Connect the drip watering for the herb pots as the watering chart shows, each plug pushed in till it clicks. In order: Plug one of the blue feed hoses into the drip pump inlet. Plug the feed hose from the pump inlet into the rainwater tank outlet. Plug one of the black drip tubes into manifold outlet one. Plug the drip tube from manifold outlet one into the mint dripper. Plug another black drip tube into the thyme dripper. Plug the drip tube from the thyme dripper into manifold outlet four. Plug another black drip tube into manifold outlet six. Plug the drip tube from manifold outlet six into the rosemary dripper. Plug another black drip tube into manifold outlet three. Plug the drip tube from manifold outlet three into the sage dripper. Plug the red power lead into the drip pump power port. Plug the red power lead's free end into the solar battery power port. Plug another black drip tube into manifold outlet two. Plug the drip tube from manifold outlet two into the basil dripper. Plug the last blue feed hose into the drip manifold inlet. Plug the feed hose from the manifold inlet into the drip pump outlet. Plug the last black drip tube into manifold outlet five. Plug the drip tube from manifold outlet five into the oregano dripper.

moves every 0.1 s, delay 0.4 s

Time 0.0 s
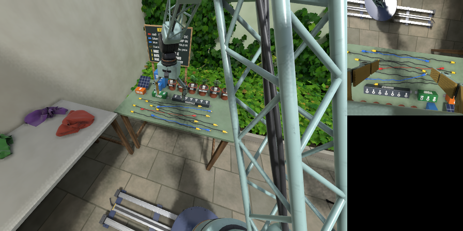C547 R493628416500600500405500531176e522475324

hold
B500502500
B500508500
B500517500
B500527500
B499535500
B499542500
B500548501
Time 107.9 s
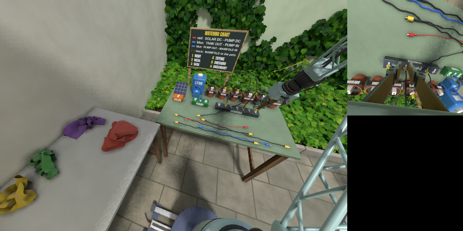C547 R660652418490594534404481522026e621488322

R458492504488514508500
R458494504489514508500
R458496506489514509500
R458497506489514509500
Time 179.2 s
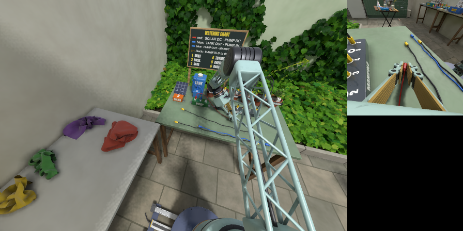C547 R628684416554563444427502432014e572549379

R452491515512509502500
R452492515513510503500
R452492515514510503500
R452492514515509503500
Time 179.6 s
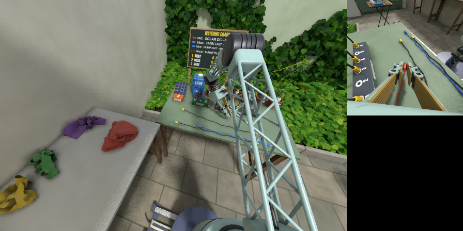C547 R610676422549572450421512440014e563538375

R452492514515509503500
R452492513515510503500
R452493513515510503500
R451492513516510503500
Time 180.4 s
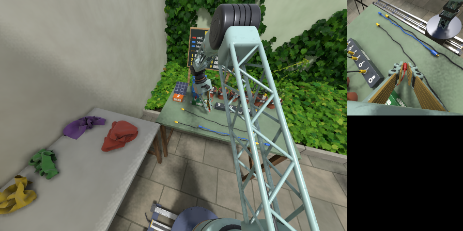C547 R569669434536590474408529473014e544518365

R451493512516509503500
R451493512517510502500
R451494511516510502500
R451495511516509502500
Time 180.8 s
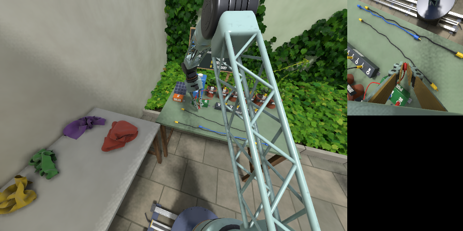C547 R548666439531595490405531494014e534509359

R451494512516508502500
R451495512516508502500
R452495516516509502500
R456495522515509502500
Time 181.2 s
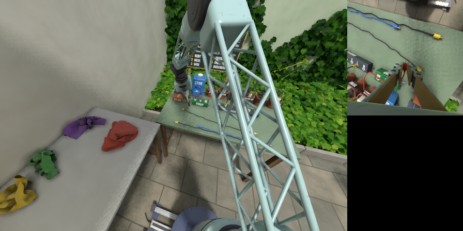C547 R526663444529595508405528515014e522503352

R467494531515508501500
R479495540515508501500
R494495546515507501500
R505496548515507501500
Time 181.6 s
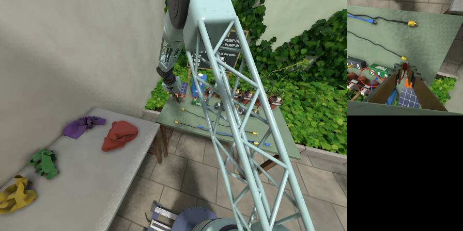C547 R506661451530592525408521534014e510503348

R512498548515507501500
R515501548515506500500
R517510545514506500500
R516519539512505500500
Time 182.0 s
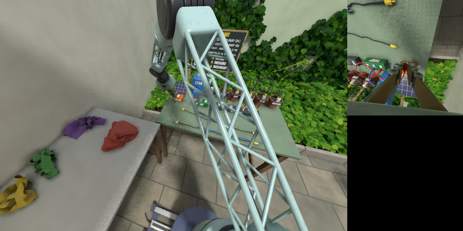C547 R501659466533587536413513547014e505508350

R511523525509502499500
R507519512
R504511504
R503508502
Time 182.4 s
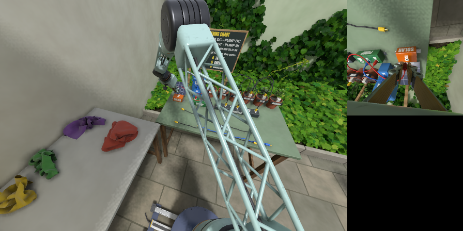C547 R507663487536580548419502558014e507521360

R502505501
hold
R501501500
hold
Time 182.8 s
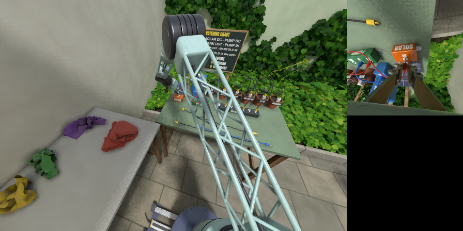C547 R509669491537577552419500558014e506526362

hold
hold
R500504500499500501500
R500507500
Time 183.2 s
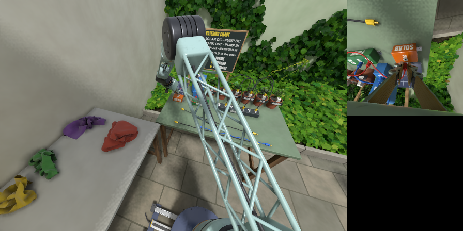C547 R509670491537577552419500558014e507527363

R501509500
R500508499
R500508500
R500507500
R500508500
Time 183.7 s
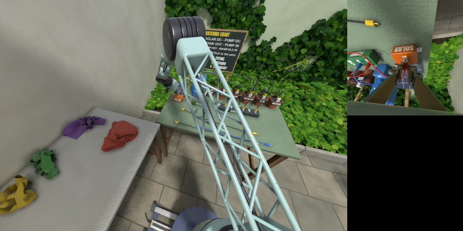C547 R509671491536578551419500558014e507528363

R500509500
R501510500
R501509500
hold
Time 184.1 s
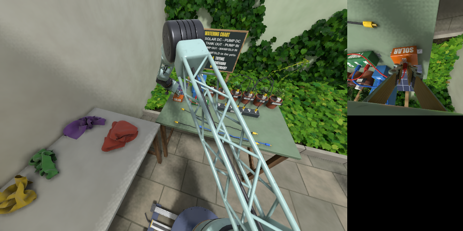C547 R509674491536578551419500558014e506530364

R500507500
hold
hold
R501504500
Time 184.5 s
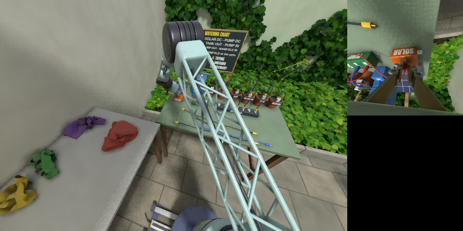C547 R509675491536578552419499558014e506530365

R501502500498500501514
R500501500499500500511
hold
R500500500500500500500
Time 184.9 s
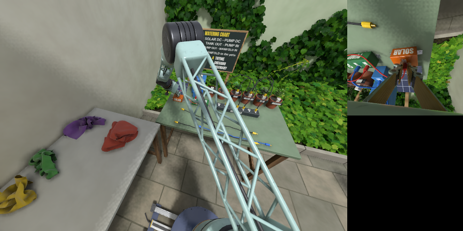C547 R509675491537577552419500558014e506530365

hold
hold
hold
R495489494
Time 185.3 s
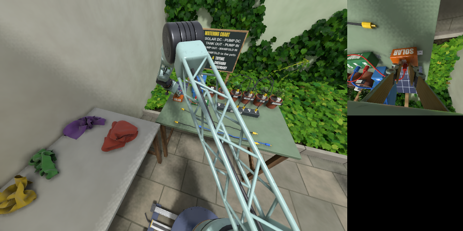C547 R509675491537578551419500558026e506530365

R491477487499499500500
R491464477495496499500
R496462470491493497500
R507466463488490497500
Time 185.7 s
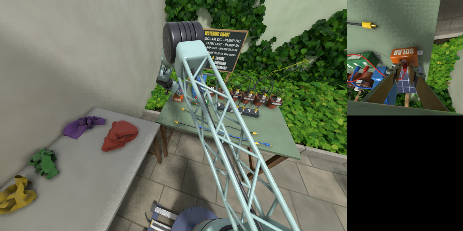C547 R509675490536578550419500559026e506529363

R519474459486489497500
R531485460485489496500
R537492462485489496500
R541497465484489496500
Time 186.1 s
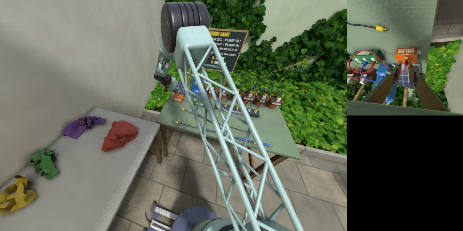C547 R507660480534581548414506551026e508512354

R542499466484489496500
R541501468484489496500
R541501470484489495500
R540502471484489495500
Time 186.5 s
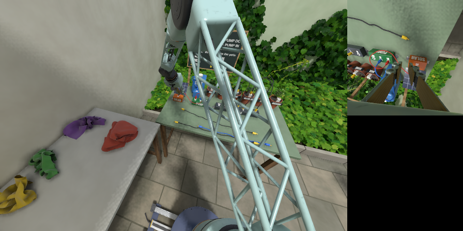C547 R520654463532587539407519532026e519499348

R540502471484488495500
R540501471484488495500
R539501472485489495500
R538502473485489495500
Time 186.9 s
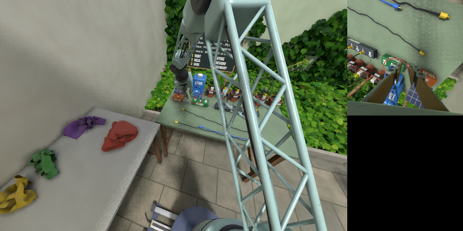C547 R537654450531591526405530510026e529493345

R538502473484488495500
R539502474484488495500
R539502475485488495500
R539502475485488495500
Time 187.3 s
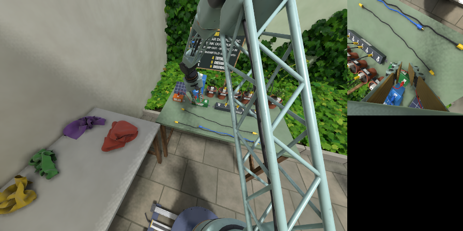C547 R554654438534593514408536486026e537491345

R540502476485488495500
R541502477486488494500
R541503478486488494500
R542503478485488494500
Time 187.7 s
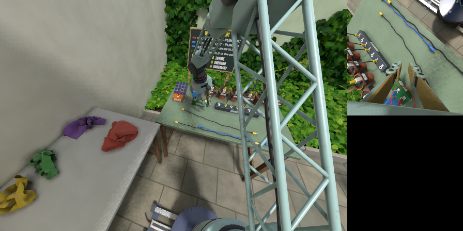C547 R570655427538592501415535461026e545491345

R543503479485488494500
R543503478486488494500
R544503478486488494500
R545503478486488494500
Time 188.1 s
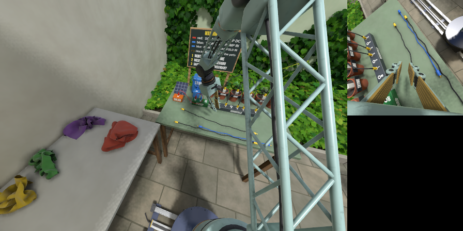C547 R588656417545589491427530439026e552492347

R546504477486488494500
R546505476486488494500
R546508477487488494500
R545514477487489494500
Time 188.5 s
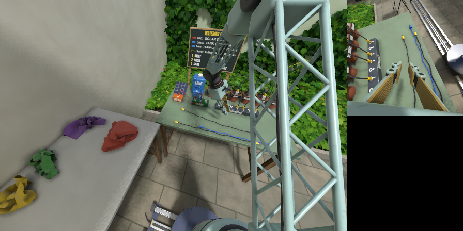C547 R606657408553583483442521421026e560495349

R541519480488490495500
R527522487492493496500
R513521493497496497500
R505515497
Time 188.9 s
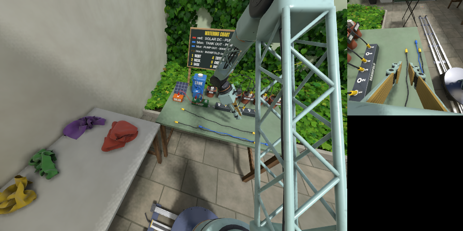C547 R626660398561576477458507410026e568499352

R503510499
R501504500
R500503500
hold
